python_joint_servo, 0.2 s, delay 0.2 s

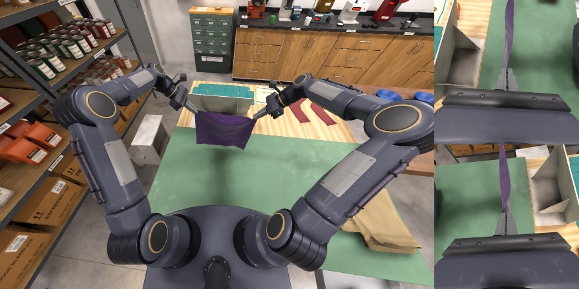R joints 26 36 27 78 5 67 -90, 550 -187 1099, 7 64 -77, 99 -11 0, 2. L joints 2 44 4 64 17 77 -99, 581 107 1106, -7 -64 -77, -99 10 0, 2. Torso joints 586. Base. Head 0 55. Camera 46 0 1589, 57 0 -82, 0 -100 0
right.servo_j([0.449, 0.623, 0.471, 1.355, 0.085, 1.169, -1.571])
right.gripper.move(0.002)
left.servo_j([0.031, 0.767, 0.072, 1.109, 0.303, 1.336, -1.724])
left.gripper.move(0.002)
torso.move(0.586)
base.move(0.000, 0.000, 0.000)
head.move(0.000, 0.960)

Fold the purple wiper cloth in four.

right.servo_j([0.490, 0.606, 0.473, 1.483, 0.092, 1.068, -1.619])
right.gripper.move(0.004)
left.servo_j([0.055, 0.734, 0.075, 1.253, 0.301, 1.238, -1.773])
left.gripper.move(0.000)
